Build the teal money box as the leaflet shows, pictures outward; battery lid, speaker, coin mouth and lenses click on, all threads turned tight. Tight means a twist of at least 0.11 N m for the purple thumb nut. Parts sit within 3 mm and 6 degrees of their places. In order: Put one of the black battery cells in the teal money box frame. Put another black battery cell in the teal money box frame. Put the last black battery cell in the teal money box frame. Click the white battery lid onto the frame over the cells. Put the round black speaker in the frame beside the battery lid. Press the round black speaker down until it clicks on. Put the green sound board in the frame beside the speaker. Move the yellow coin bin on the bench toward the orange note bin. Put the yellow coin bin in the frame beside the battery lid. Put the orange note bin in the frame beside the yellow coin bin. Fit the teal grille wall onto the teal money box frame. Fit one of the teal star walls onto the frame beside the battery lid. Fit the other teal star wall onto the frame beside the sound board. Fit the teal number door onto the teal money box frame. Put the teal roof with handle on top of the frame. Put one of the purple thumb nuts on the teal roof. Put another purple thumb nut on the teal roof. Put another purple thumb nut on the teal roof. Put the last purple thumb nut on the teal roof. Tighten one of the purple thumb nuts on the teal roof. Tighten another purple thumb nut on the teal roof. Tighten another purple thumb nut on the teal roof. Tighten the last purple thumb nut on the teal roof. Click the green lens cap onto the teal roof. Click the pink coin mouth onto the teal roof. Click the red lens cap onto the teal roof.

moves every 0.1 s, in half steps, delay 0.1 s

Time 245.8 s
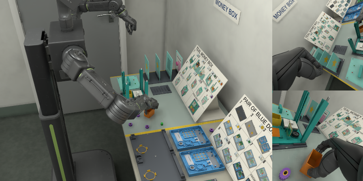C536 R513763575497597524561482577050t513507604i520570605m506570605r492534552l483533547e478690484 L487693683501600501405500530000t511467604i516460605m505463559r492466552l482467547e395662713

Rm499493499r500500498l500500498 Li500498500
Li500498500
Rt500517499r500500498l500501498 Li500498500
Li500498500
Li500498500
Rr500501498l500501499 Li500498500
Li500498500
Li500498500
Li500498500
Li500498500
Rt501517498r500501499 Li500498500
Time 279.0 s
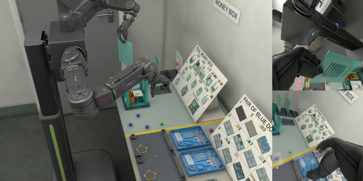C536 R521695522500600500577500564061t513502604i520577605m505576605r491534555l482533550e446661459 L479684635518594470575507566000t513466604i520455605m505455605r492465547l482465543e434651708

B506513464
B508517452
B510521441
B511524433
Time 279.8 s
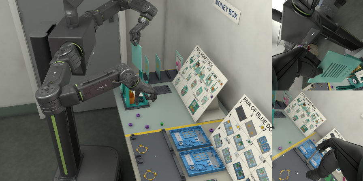C536 R501695503500600500593500535061t513502604i520577605m505576605r491534555l482533550e408661469 L498684624507594466592507537000t513466604i520455605m505455605r492465547l482465543e483651706

B509520444
B508516455
B505512468
B502507482
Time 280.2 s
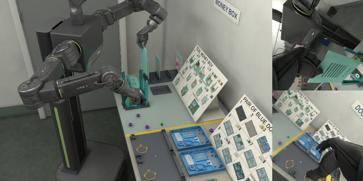C536 R490695497500600500598500520061t513502604i520577605m505576605r491534555l482533550e394661477 L506684616502594465597507522000t513466604i520455605m505455605r492465547l482465543e501651701

hold
hold
hold
hold
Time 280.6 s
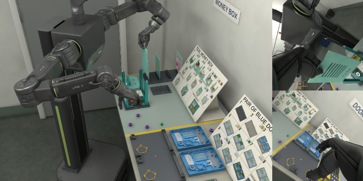C536 R488695496500600500598500518061t513502604i520577605m505576605r491534555l482533550e392661478 L506684615501594465598506521000t513466604i520455605m505455605r492465547l482465543e502651701

hold
hold
hold
hold
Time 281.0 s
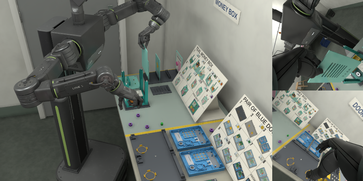C536 R488695496500600500598500519061t513502604i520577605m505576605r491534555l482533550e393661478 L507684615501594465598507521000t513466604i520455605m505455605r492465547l482465543e502651701

hold
hold
hold
L495514503
L493526505
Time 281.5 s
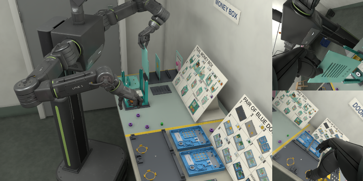C536 R488695496500600500598500519061t513502604i520577605m505576605r491534555l482533550e393661478 L506684615501594465598507521000t513466604i520455605m505455605r492465547l482465543e502651701

L493526505
hold
hold
hold
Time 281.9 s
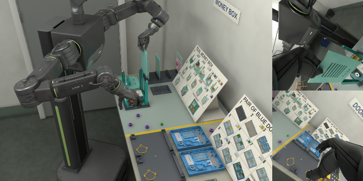C536 R488695496500600500598500519061t513502604i520577605m505576605r491534555l482533550e393661478 L506688616501594465598507521000t513466604i520455605m505455605r492465547l482465543e502653701

hold
L497506502498500501500
L498512504497502502500
L498518504
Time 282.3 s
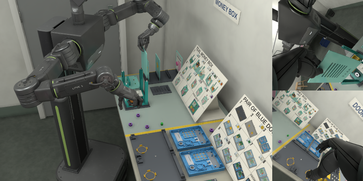C536 R488695496500600500598500519061t513502604i520577605m505576605r491534555l482533550e393661478 L506689616501594465598507521000t513466604i520455605m505455605r492465547l482465543e502653702

L500520503
L500520503
L498518501
L498512501
